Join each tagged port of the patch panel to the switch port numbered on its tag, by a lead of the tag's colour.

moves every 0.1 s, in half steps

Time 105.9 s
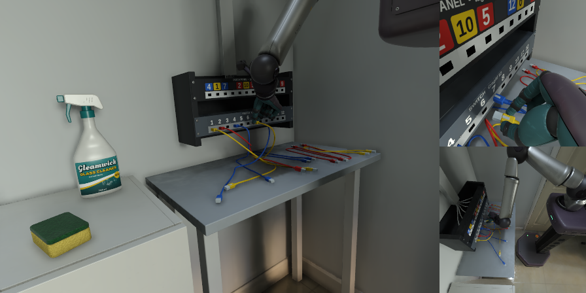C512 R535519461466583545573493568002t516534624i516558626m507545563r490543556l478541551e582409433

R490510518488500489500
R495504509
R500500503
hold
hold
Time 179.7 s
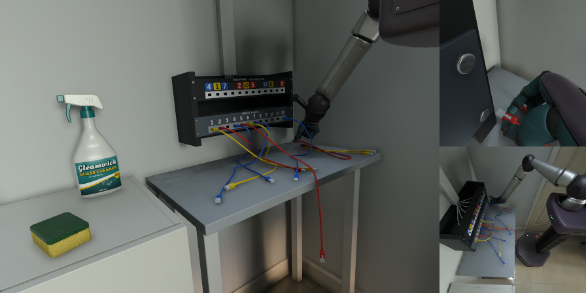C512 R588548513455582537565501576002t515535623i516560625m506545563r490543556l478542551e633435439

R516406442517498517500
R520408419518498522500t503511497i502488496
R514412403520498523500t503514495i502486495
R500412394521498524500t503517494i502484494
R479414388521498524500t503519493i503481493e582490452
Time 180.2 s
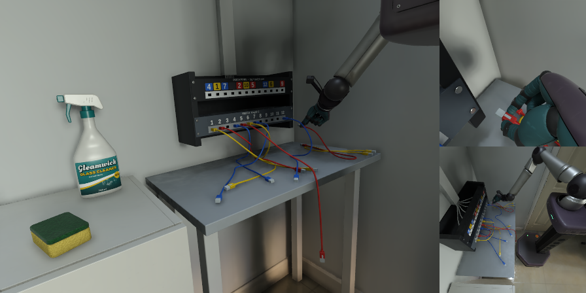C512 R591530499445570545564500577001t516536623i516560625m506545563r490543556l478542551e652427431

R457418388520500526500t503521492i504479491
R435426392517500520500t504523491i505477490
R414436401512502516500
R397452412505502507500
R388468425498502499500e433526540
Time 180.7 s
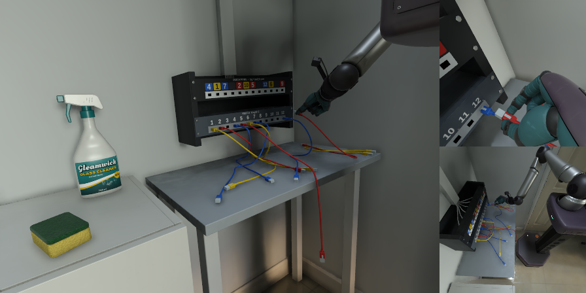C512 R578515478437558552564501577001t516536624i516560625m506545563r490543556l478542551e656427429

R389484445491502489500
R397498465486502482500t503516495i503483494
R411508486480502477500t502509497i502490497
R431516503480502474500
R450518515479500476500
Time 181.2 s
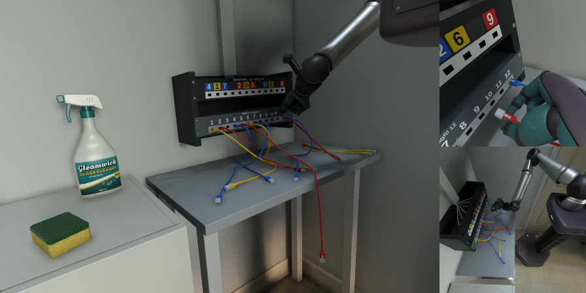C512 R559515472445569547566500576001t516536624i516560625m506545563r490543556l478542551e638429437

R465520522480500477500
R475518526482500478500
R479518527483500480500
R484514521485500484500
hold
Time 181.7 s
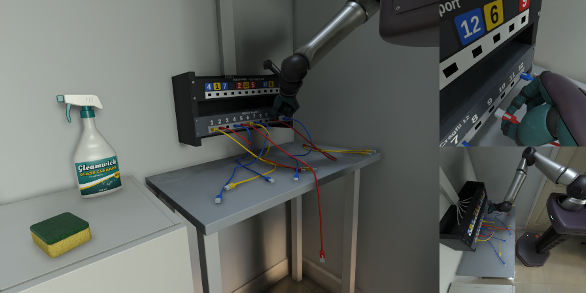C512 R553520476457582538566500575001t516536624i516560625m506545563r490543556l478542551e628426439

hold
R500500500
hold
hold
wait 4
R503500500500502497500t503509497
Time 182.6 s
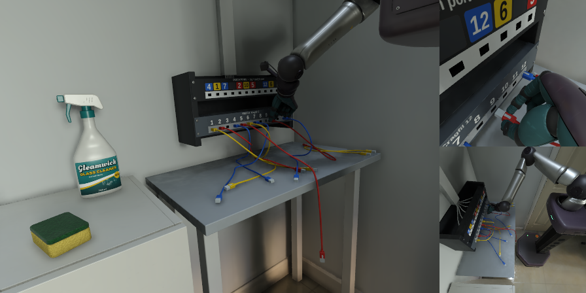C512 R553521477458583536566500576001t516536624i516560625m506545563r490543556l478542551e627426440

R503500500500504494500
R502502501498506493500e486506504
R499500502498508493500
R499500502
R497500503
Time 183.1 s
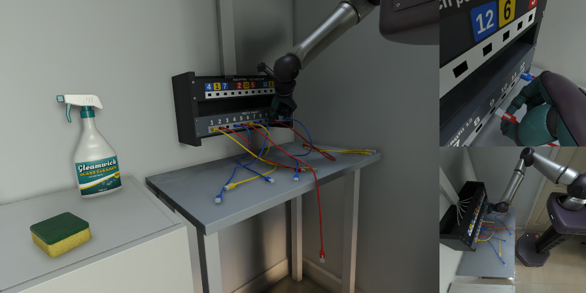C512 R553521478463585537568498573002t517536624i516560625m506545563r490543556l478542551e625426440

hold
hold
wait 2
R497498500
R496498502
R495498503
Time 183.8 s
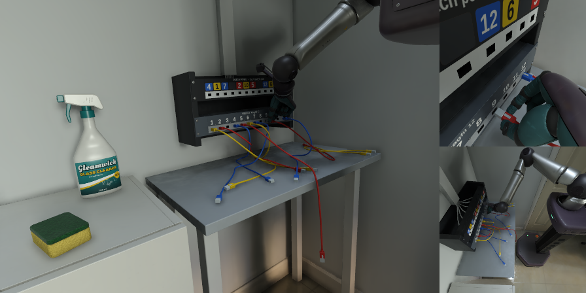C512 R552521478463585537569498573002t517536624i516560625m506545563r490543556l478542551e624427440

hold
R497498503
R497500503
R497500503
hold
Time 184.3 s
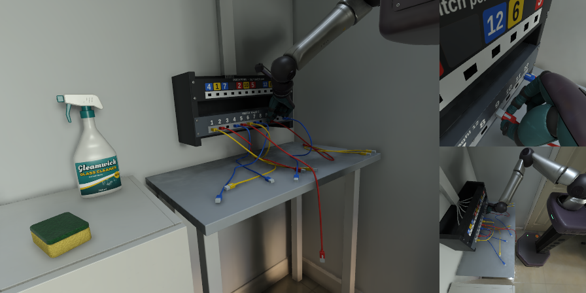C512 R552521479463585537569498573002t517536624i516560625m506545563r490543556l478542551e623427440

hold
hold
R497496503t502510497i501488496
R495496506
R492496509
R492498509t503512496i502487495
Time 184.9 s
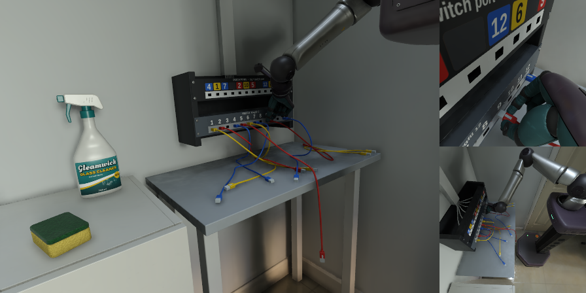C512 R551521480464585537569498573002t516536624i516560625m506545563r490543556l478542551e623427441

Rt503514495i502485494
Rt503511497i502488496
R500498500t501504499i501496499
R503498497t500499500i500502500
Rt500498500i500502500
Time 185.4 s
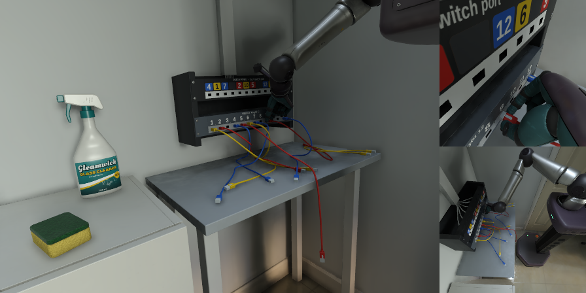C512 R550521481463585537569498573003t516535624i516561625m506545563r490543556l478542551e622427441

hold
R504500493503506503500
R505502491505512507500
R506504487508516509500
R506504487509520511500
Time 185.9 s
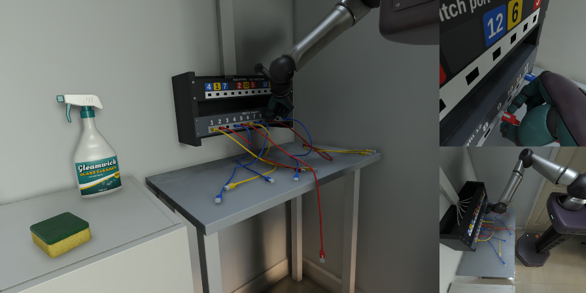C512 R551521480463584540572498569005t516533624i516562625m506545563r490543556l478542551e622428441

R506504484511522509500e490532502
R506504484512522511500e490534502
R506504484512522511500e489532504
R508502485512522511500e486532501
R508504485512522511500e485534505
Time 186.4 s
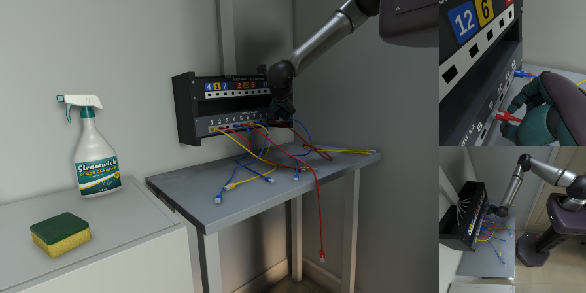C512 R552522478464577552582499557005t516533624i516562625m506545563r490543556l478542551e621434441

R506504487513522509500
R505504488512520508500t500499500m500500502r500499502l500499501
R504502490510518506500m500497504r500497503l500500503
R502502491507512504500t499498500i499501500m500500505r500498506l500499504
Rm500500504r500499504l501498506
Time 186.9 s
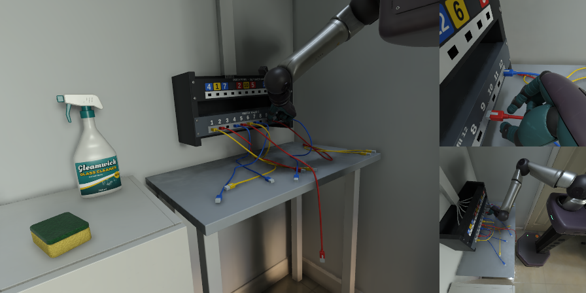C512 R553523476468571562589500546005t516532624i516562625m507543566r490540559l478541553e618439441

Rm500502505r500500503
Rm500500506r500500502l500500502
R501498498r500500502l500500502
Rt500503500i501496500m500499504r500500504
Rl501499502
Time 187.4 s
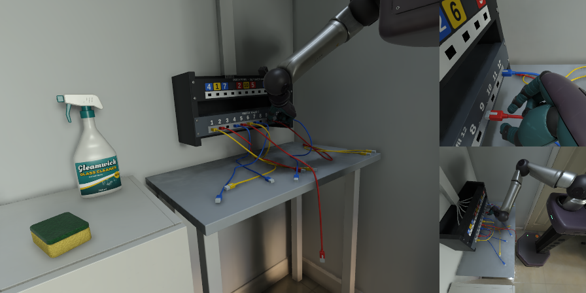C512 R553523476468571563589500545006t515532624i515563625m507544573r490540564l478540559e617440441

hold
Rt500503500i500496500
hold
Rt500503500i500496500
Rt500503500i501495500
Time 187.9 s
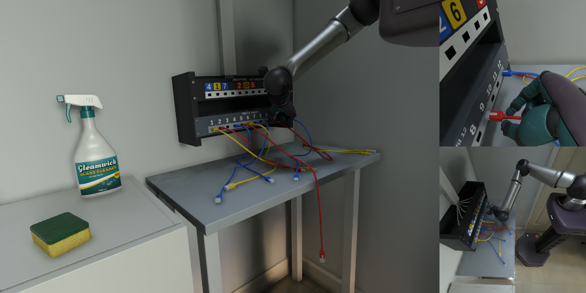C512 R553523476468571563589500545000t515536624i516557625m507543574r490540566l479539560e617440441

hold
Rt500503500i500500499
Rt500507498i501491497m500500499r500500499l500500499
Rt501513496i502486495m500500497r500500497l500500497
Rl501500497
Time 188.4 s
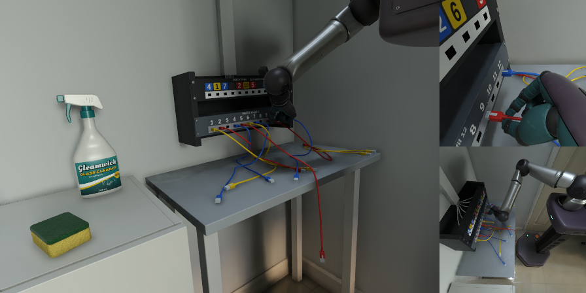C512 R553523476468571563589500545000t515538624i516555625m507543573r490540565l479539559e617440441

R499498502m500500497r500500497
R493498508t501513496i503486495m500500497r500500497l501501497
R488496514t501514495i503485494m500500497
R481494518t501516494i503482493m500500497r500500497
R479494521502500501500t502519493i503479491m500500497r500500497l500500498
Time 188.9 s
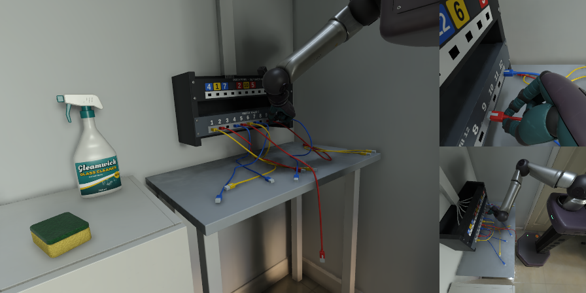C512 R553522477469571563589500545000t514540624i517555626m507543569r491540560l479540555e616440441

R477494523t503521491i503476489m500500497l500500498
R480496523t505523490i505473487m500500497r500501497l500500498
R478494526t506524489i506470485m500500497l500501498
R478496526i506469485
R478496526m500501498r499501499
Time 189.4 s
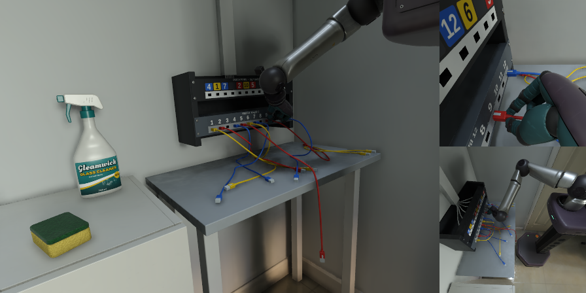C512 R551522478470572563590500544000t511542623i516557626m507543564r491541557l479541551e615440441

R483498520t507520491i506472487m500501500r499501500
R492498512t505508496i503485493m500501503r499500503l501499502
R500500503t504493501i500500498m499499509r500501506l500499505
R508502494t504488502i499506499m499500506r500500506l500499507
R511500491t504487502i499506499m500500503r500500504l500499506e517502499
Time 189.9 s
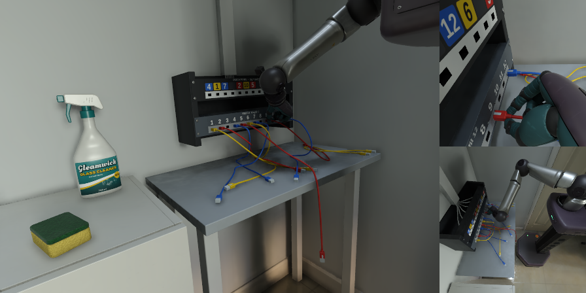C512 R551522478469571563590500545000t514537623i516559625m506544571r490542562l478540556e615439441

R511500491t502490502i499506500m500500502
Rt501497500m500500502r500500502
Ri500501500m500500502r500500502
Rt500502500m500500502
Ri500499500r500499501
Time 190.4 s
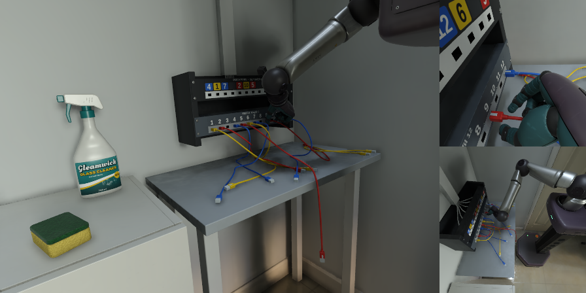C512 R552522477468571563589500545009t516529624i515564625m506544573r490541565l479539559e617440441

R502496494r500499501
R510478485
R521460473
R545450465494498498500
R570454460488496495500
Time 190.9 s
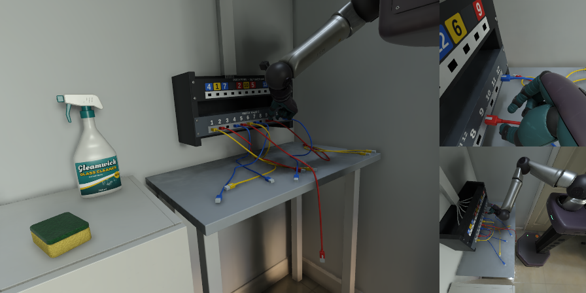C512 R555518474468571563589500545008t516531625i515564625m506544574r490540566l479539559e620436441

R594472466484494491500e591446484
R610494472478490489500t500498500i500502500e602450475
R623512478475488486500e610454466
R631524482471488485500
R636530484469488484500
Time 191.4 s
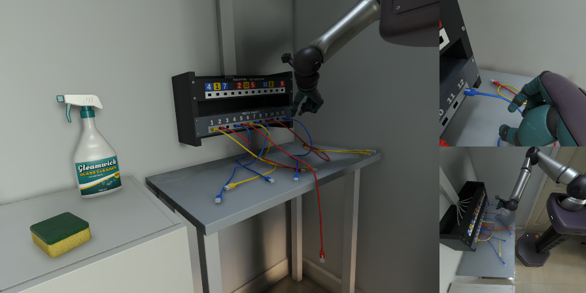C512 R577517468471582550586500551011t515529625i515565625m506544574r490540566l479539559e640426436

R638534486471486482500
R638538488469486481500e582450449
R638542488470486479500e576456450
R637544490470486479500
R634546490472486481500
